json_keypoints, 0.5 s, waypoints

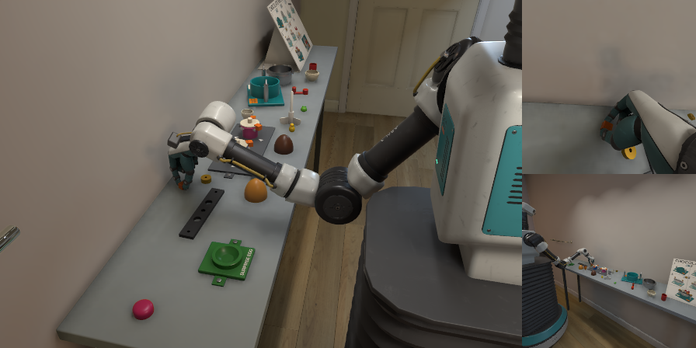R 621 -244 817, 6 11 -99, 87 -50 0, 3, tips 15 34 124, 16 60 125, 6 44 69, -10 40 61, -21 39 55. Base. Camera 227 546 1403, 19 -82 -55, -97 -23 0
{"arm": {"points": [613.8, -257.6, 936.1, 611.5, -238.2, 817.2, 631.4, -249.6, 817.1], "thumb": [14.7, 34.0, 124.1], "index": [15.6, 59.6, 125.3], "middle": [6.3, 44.2, 68.6], "ring": [-9.7, 40.0, 60.8], "little": [-20.9, 39.4, 54.7]}, "base": [0.0, 0.0, 0.000]}

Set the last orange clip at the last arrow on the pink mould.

{"arm": {"points": [612.7, -262.0, 956.1, 611.9, -243.2, 837.2, 629.0, -253.5, 837.1], "thumb": [17.0, 48.1, 119.8], "index": [17.5, 46.2, 120.5], "middle": [6.4, 44.4, 63.2], "ring": [-9.6, 41.1, 57.1], "little": [-21.2, 40.8, 51.0]}}
